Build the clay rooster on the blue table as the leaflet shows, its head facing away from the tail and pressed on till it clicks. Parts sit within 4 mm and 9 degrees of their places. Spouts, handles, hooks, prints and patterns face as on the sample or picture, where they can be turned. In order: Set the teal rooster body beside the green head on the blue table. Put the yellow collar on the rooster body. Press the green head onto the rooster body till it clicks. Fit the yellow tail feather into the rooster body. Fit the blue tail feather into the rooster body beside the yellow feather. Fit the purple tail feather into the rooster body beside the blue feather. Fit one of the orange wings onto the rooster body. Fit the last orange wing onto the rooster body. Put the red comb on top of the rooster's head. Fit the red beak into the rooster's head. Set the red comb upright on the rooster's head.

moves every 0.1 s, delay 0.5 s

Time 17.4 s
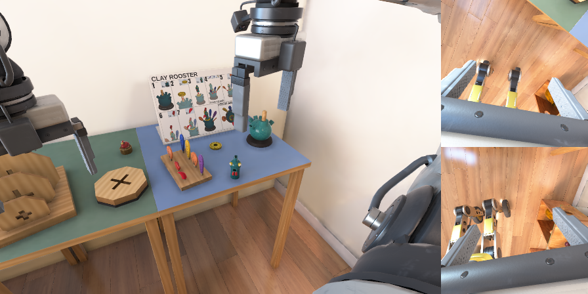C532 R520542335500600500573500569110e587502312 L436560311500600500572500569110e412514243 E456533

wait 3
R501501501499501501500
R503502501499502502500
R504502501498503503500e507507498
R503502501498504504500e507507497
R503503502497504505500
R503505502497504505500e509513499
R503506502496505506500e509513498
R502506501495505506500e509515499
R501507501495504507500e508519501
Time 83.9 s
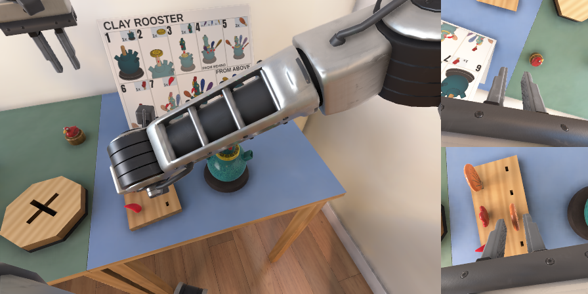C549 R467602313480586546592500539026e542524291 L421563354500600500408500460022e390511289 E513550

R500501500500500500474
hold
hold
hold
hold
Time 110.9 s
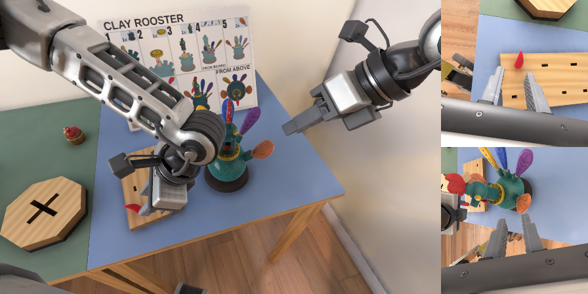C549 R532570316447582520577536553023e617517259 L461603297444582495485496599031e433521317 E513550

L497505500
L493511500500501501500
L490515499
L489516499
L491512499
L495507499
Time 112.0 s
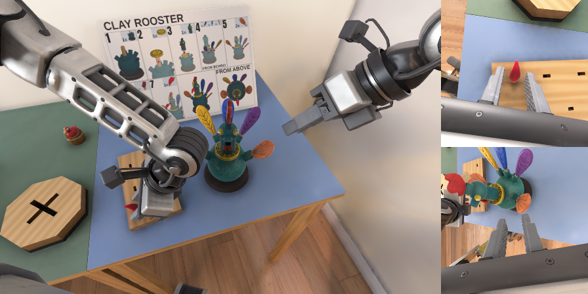C549 R532570316447582520577536553023e617517259 L456611297443582496486495599031e430525317 E513550

hold
hold
hold
hold
L500494500
L500487500
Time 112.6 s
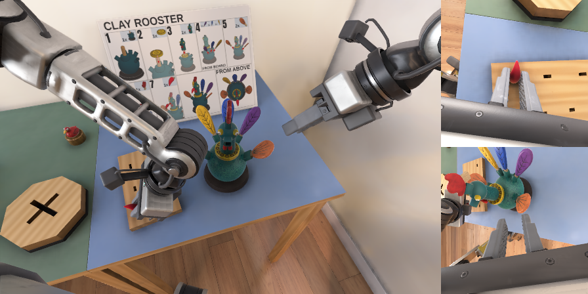C549 R532570316447582520577537553023e617517259 L456611297443582496486495599015e430525317 E513550

L501480500503498499500
L502476501506497498500
L504475501510494497500
L506477501513491496500
L509479501515490495500
L511481501516490495500
L513482501516490494500
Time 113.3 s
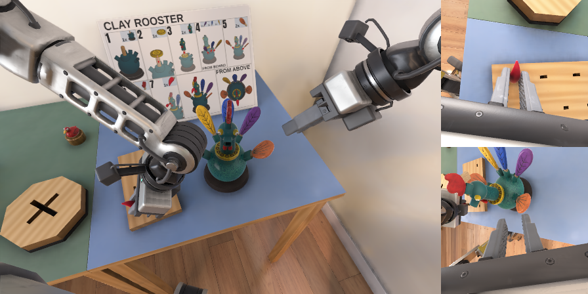C549 R532570316447582520577537553023e617517259 L456607297443582497485494599015e429522316 E513550

L514483501516490494500
L515484501515490493500
L517485501515490493500
L518486501515490492500
L519487500514490491500
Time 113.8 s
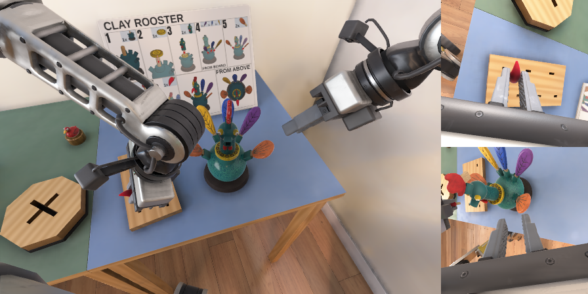C549 R532570316447582520577537553023e617517259 L460594298451586511467470590015e428513314 E513550

L520488501514490491500
L520488501514490491500
L521489501514490490500
L521491501513490490500
L522492501513490490500
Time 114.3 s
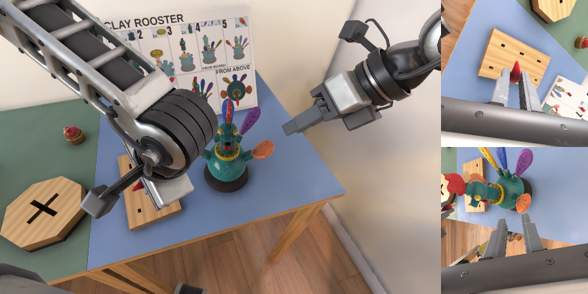C549 R532570316447582520577537553023e616517259 L469585298459587527447453570015e434507314 E513550

L523492502513490489500
L523492502513490488500
L522493502513491488500
L522494502512491488500
L523495503512491487500e524494494
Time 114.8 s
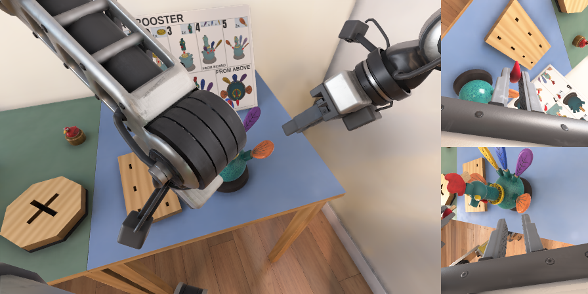C549 R532570316447582520577536553023e617517259 L480579299468585542427450546015e446503314 E513550

L523495504511491487500e525488489
L523496505511492488500e524484488
L522498507508494491500e519491491
L518499509505497494500e511498496
L511500509502499497500
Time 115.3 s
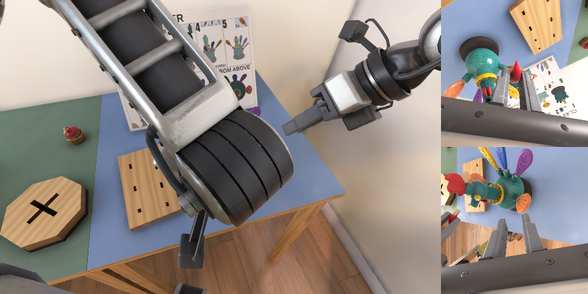C549 R532570316447582520577536553023e616517259 L492576300478579557411460521015e458500312 E513550

L504501507
L501501504
hold
hold
hold
